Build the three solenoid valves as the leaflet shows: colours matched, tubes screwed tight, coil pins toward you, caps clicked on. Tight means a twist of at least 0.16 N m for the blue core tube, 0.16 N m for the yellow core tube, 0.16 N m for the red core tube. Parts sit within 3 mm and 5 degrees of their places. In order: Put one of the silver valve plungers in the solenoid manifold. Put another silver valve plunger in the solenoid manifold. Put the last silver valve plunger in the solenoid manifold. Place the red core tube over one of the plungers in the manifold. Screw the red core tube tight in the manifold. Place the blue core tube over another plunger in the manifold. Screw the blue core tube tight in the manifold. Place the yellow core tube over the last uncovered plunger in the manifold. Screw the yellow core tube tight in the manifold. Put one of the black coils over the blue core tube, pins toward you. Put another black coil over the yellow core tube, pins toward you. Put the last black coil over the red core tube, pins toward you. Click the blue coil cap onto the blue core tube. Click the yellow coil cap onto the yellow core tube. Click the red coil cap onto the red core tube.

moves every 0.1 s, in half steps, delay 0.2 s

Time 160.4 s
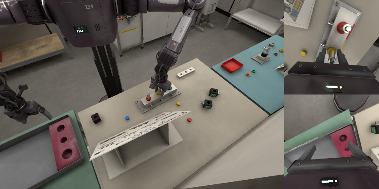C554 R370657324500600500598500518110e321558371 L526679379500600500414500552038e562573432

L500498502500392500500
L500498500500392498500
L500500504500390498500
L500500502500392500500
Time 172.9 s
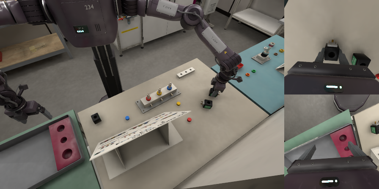C554 R370657324499600500598501518110e321558371 L616689385500600500468500405042e559582421

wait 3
L496476502
L494452501500498498500
L482430502500486500500
L465418507500470500500
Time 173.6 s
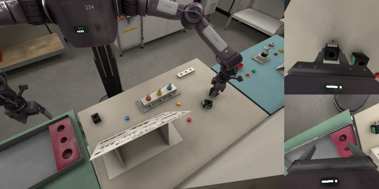C554 R370657324499600500598501518110e321558371 L616683384501600500470500404042e561579424

L439420506500446500500
L415434506500424502500
L401452507500410502500
L395468506500402500500
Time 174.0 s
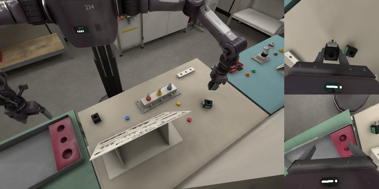C554 R370657325499600500598501518110e321558371 L601667386500600500517500401042e563572442

L395478506500400500500
L397482506500402502500
L397484508500404502500
L397484508500404502500
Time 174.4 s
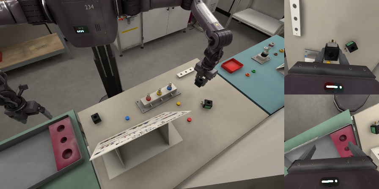C554 R370657324499600500598501518110e321558371 L581663386501600500574499433042e561572454

Re502498496 L395484506500404502500e496508516
L397484506500404502500
L403486505500410500500
L413492510500418502500
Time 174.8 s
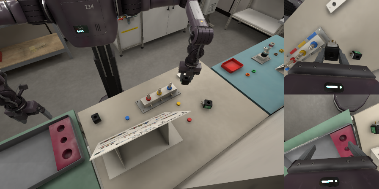C554 R370657325499600500598501518110e321558371 L559659388501600500600499500042e560573459

L433494506500438502500
L455498504500460502500
L476502502500478502500
L490504503
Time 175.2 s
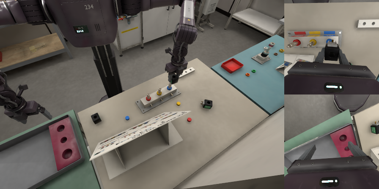C554 R370657324500600500598500518110e321558371 L544659389501600500588500548042e561573458

L496502502500498500500
L498498502
hold
hold
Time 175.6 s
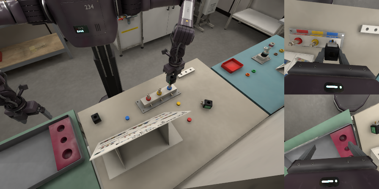C554 R370657324499600500598500518110e321558371 L543659389500600500587500550042e561573458

hold
hold
L500498502
hold
L500500502
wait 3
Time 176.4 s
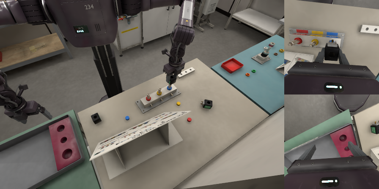C554 R370657324499600500598500518110e321558371 L543660389500600500587500550042e561573458

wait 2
L500504502
L500512502
L500520502
L498524502
L498530502
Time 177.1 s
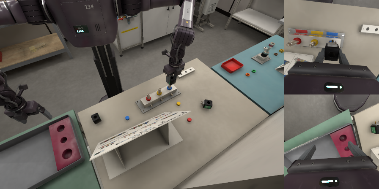C554 R370657324499600500598500518110e321558371 L544663389500600500587500550042e561573457

L500536502
L500534504
L500524502
L498518502
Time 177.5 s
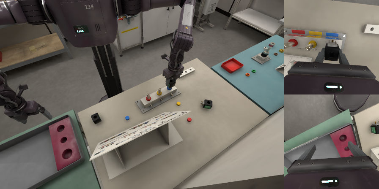C554 R370657324499600500598500518110e321558371 L544670389500600500587500550042e561573454

L498514502
hold
hold
hold
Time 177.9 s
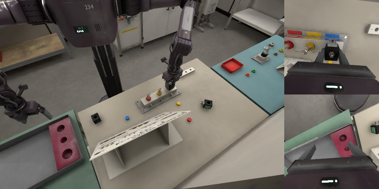C554 R370657324499600500598500518110e321558371 L543674389500600500587500550042e562573453

L500498502500500500517
hold
hold
hold
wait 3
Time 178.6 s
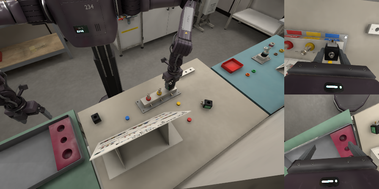C554 R370657324500600500598500518110e321558371 L544674389500600500587500550059e562573453

hold
L498482502
L500462502
L502448500500498500500
L508446499500494502500
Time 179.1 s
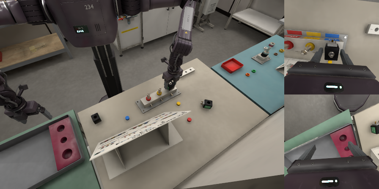C554 R370657324499600500598500518110e321558371 L544671388500600500587500550059e561573455

L529466489500488500500
L553490475500480500500
L578504463500470500500
L595510457500462500500
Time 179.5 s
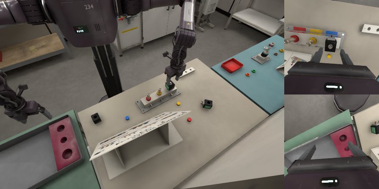C554 R370657325500600500598500518110e321558371 L550662386500600500581500558059e561572455

L601512453500460500500
L603512454500460500500
L603512454500460498500e503492426
L599512455500460498500e500492418
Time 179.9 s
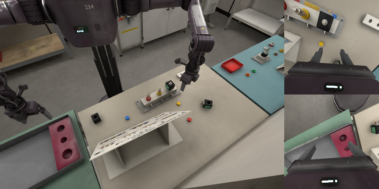C554 R370657324499600500598501518110e321558371 L570665376499600500564500577059e563572444

L593516457498464498500e496498415
L584524462500468498500e485508408
L563528472500476498500
L540532482498484498500
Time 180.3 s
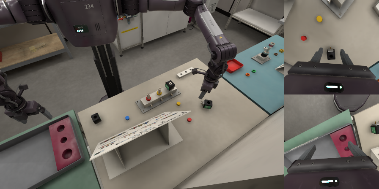C554 R370657324499600500598501518110e321558371 L594670365499600500536500593059e561572425

L521524492498490498500
L506514501
L500506504
hold
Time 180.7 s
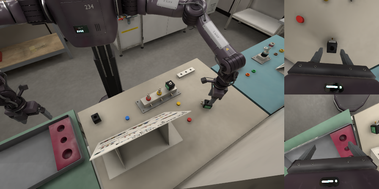C554 R370657324499600500598501518110e321558371 L600676362500600500528500596059e559575417

hold
hold
hold
L498498502
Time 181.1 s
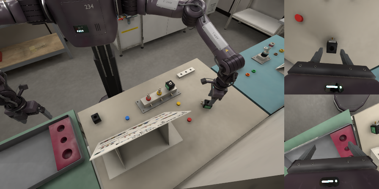C554 R370657324499600500598500518110e321558371 L600676362500600500528500596059e559575417

L496498502
hold
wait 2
L500514504
L502532504502498500500
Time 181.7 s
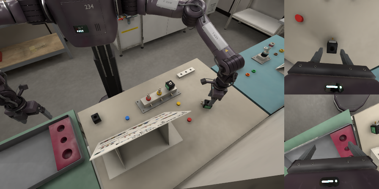C554 R370657324499600500598501518110e321558371 L600676362500600500528500596059e559575417

L502546502
L500548502
L498536504
L498520502
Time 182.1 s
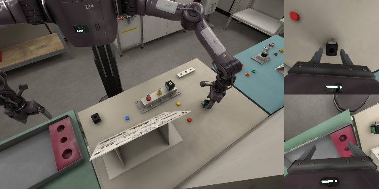C554 R370657324499600500598500518110e321558371 L600684362500600501527499596059e557581412

L498506502
L496500502
hold
hold
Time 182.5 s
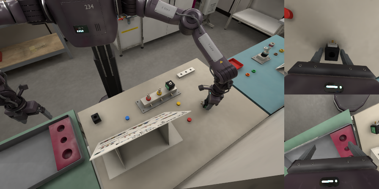C554 R370657324499600500598501518110e321558371 L600689362500600501527499596059e556583411

hold
L498498504500500500460
L498498504498500500460
L498498502498500500460
hold
L496496502
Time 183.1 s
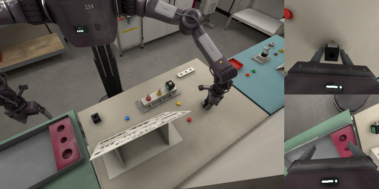C554 R370657324499600500598500518110e321558371 L600689362500600500527500596059e556583412

L496496504500500500460
L498496502500500500490
L498496502500500498490
L496496502500500498490
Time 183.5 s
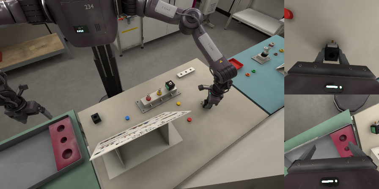C554 R370657324499600500598501518110e321558371 L600689362499600500527500596042e556583412

hold
hold
L498498504
hold
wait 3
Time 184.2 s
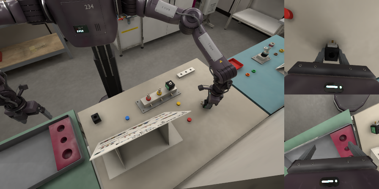C554 R370657324499600500598500518110e321558371 L600689362500600500527500596042e556582412

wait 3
L498478504
L496458504500502500500
L485436505498504500500
L471422509500508500500
L448422515500514500500e519456554
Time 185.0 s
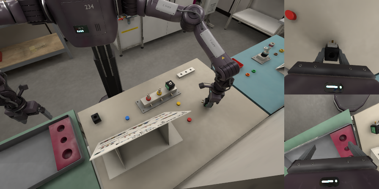C554 R370657324499600500598501518110e321558371 L599681362500600500529500596042e559578417

L426434517500520500500
L408450521500526500500
L395464524500530502500
L387474525500532502500
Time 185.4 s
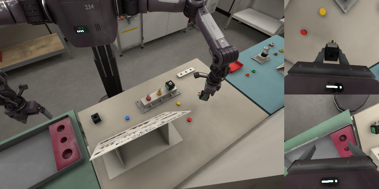C554 R370657324499600500598500518110e321558371 L582666367501600499545500589042e562571432

L383478527502534500500
L381480527502534500500
L381482529500534502500
L381482529500536502500
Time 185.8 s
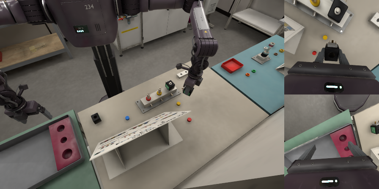C554 R370657324499600500598501518110e321558371 L556662372501600499567500575042e563571442

L385482527502534500500
L397486524502530500500
L414492520500524502500
L440496514500516502500
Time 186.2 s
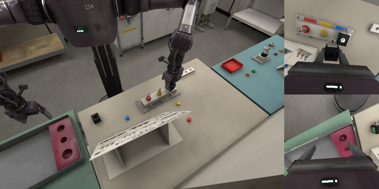C554 R370657324499600500598500518110e321558371 L535659378501600500582499558042e563571443

L465500511500510502500
L483504506500506502500
L494504503
hold
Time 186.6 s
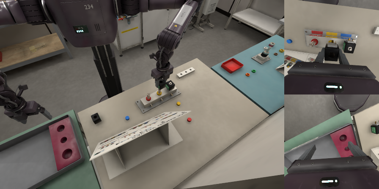C554 R370657324500600500598500518110e321558371 L526659380500600499587500550042e563571441

hold
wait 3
L500498500
hold
hold
